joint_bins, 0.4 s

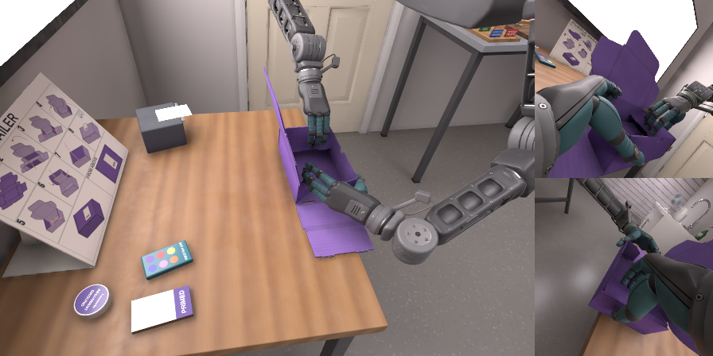R joints 71 27 -107 108 53 -31 17, 373 81 786, 2 8 -100, 19 98 9, 52, tips 15 13 124, 21 80 125, 3 80 125, -12 81 121. L joints -9 27 3 80 124 -74 -38, 410 240 797, -19 -96 -19, -92 24 -30, 96, tips 16 19 120, 21 -111 121, 7 -112 122, -4 -112 119. Torso joints 327. Base. Camera 742 674 1275, -26 -67 -69, -94 34 2

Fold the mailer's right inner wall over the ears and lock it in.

132 124 120 118 144 125 115 116 128 132 128 128 129 128 128 128 128 128 123 128 128 128 128 128 128 128 128 255 128 128 128 128 128 128 128 128 128 128 128 128 128 128 128 128
